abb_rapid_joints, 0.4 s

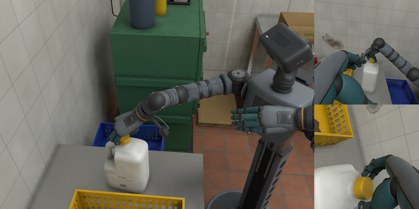R joints 83 27 -46 69 25 -103 17, 597 -276 266, -7 -40 -91, 98 -17 0, 47, tips 7 15 124, 25 75 125, 6 78 125, -11 43 56, -22 42 51. L joints 84 39 -16 111 101 -90 61, 343 60 472, -15 -73 -66, -87 41 -26, 96, tips 15 12 123, 21 -106 124, 4 -106 125, -13 -107 122, -28 -104 102. Torso joints 770. Camera 976 388 1073, -48 -59 -65, -77 64 -1
T_ROB_R: MoveAbsJ [83.1,26.7,-46.3,68.9,24.5,-102.6,16.8], vmax, fine, tool0;
T_ROB_R: g_MoveTo 46.7;
T_ROB_R: Set_thumb [7.2,14.6,123.6];
T_ROB_R: Set_index [25.4,75.1,124.7];
T_ROB_R: Set_middle [6.3,77.6,124.5];
T_ROB_R: Set_ring [-10.6,42.7,55.9];
T_ROB_R: Set_little [-22.1,42.0,51.0];
T_ROB_L: MoveAbsJ [84.1,39.4,-15.5,111.5,101.4,-89.7,61.4], vmax, fine, tool0;
T_ROB_L: g_MoveTo 96.0;
T_ROB_L: Set_thumb [15.0,12.0,123.1];
T_ROB_L: Set_index [21.1,-105.6,124.2];
T_ROB_L: Set_middle [4.0,-106.2,125.3];
T_ROB_L: Set_ring [-12.6,-106.9,121.5];
T_ROB_L: Set_little [-28.2,-104.3,102.2];
Set_torso [770.5];

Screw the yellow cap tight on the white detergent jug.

T_ROB_R: MoveAbsJ [83.1,26.6,-46.3,68.6,24.7,-102.4,16.3], vmax, fine, tool0;
T_ROB_R: g_MoveTo 64.0;
T_ROB_R: Set_thumb [14.4,8.6,123.9];
T_ROB_R: Set_index [23.6,84.7,124.9];
T_ROB_R: Set_middle [6.3,84.5,125.8];
T_ROB_R: Set_ring [-10.5,41.3,60.6];
T_ROB_R: Set_little [-21.1,39.4,57.4];
T_ROB_L: MoveAbsJ [84.2,39.4,-15.6,111.3,101.4,-89.7,61.3], vmax, fine, tool0;
